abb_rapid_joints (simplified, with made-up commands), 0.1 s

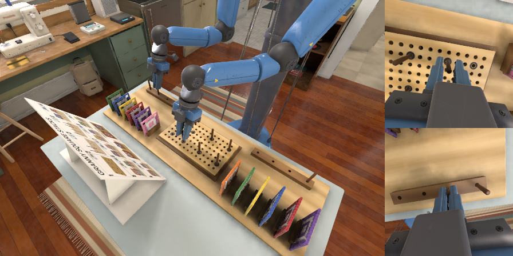R joints 22 -5 110 7 -89 -21, 452 -327 83, 30 0 -95, 0 -100 0, 7. L joints -31 26 71 -9 -82 31, 591 -36 84, 30 0 -95, 0 -100 0, 22. Torso joints 804. Base. Camera 891 278 634, -48 -43 -77, -64 76 -2
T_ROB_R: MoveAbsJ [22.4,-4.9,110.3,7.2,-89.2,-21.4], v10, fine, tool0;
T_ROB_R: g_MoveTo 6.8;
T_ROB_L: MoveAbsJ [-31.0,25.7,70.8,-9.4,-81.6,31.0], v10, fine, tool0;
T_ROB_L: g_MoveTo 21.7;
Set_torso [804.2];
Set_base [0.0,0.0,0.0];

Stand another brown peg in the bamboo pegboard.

T_ROB_R: MoveAbsJ [20.5,-3.4,114.5,6.6,-94.5,-19.0], v200, fine, tool0;
T_ROB_R: g_MoveTo 0.0;
T_ROB_L: MoveAbsJ [-30.9,25.9,76.8,-9.3,-87.6,29.9], v300, fine, tool0;
Set_base [0.0,-0.1,0.0];
